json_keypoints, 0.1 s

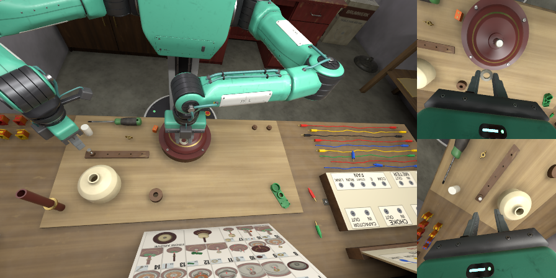R 558 -321 160, 0 1 -100, 67 74 1, 36. L 542 -6 152, 2 0 -100, -2 100 0, 28. Base. Camera 848 -26 694, -49 16 -86, 6 99 15
{"right": {"points": [557.4, -321.6, 280.1, 538.7, -341.6, 159.9, 576.4, -299.7, 160.3]}, "left": {"points": [539.8, -5.7, 272.1, 541.7, 18.1, 152.0, 542.7, -30.3, 152.2]}, "base": [0.0, 0.0, 0.000]}

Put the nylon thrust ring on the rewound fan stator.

{"right": {"points": [606.5, -340.1, 300.8, 593.8, -364.3, 180.7, 620.7, -314.9, 181.0]}, "left": {"points": [493.7, 0.8, 289.2, 494.6, 22.3, 169.2, 495.5, -21.4, 169.3]}}
